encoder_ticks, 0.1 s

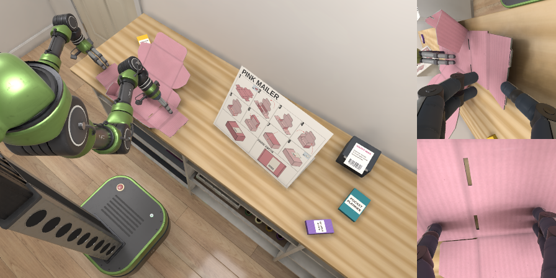R joints -39 18 70 -37 -105 -51, 506 29 18, 19 2 -98, 0 100 2, 126, tips 0 -74 146, 12 72 147, -12 74 147. L joints 35 11 82 13 -93 -125, 479 356 57, 8 -77 -63, 11 64 -76, 32, tips 0 29 147, 12 -20 147, -12 -20 147. Torso joints 728. Base. Camera 56 -641 1117, 36 30 -88, 64 -77 0
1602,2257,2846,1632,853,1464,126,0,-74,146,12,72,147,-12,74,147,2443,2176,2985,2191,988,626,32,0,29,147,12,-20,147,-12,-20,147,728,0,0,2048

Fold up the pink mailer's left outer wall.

1595,2265,2809,1618,860,1478,111,0,-68,148,12,56,152,-12,74,147,2453,2198,2935,2301,934,620,20,0,16,145,12,-19,147,-12,-20,147,727,0,0,2048
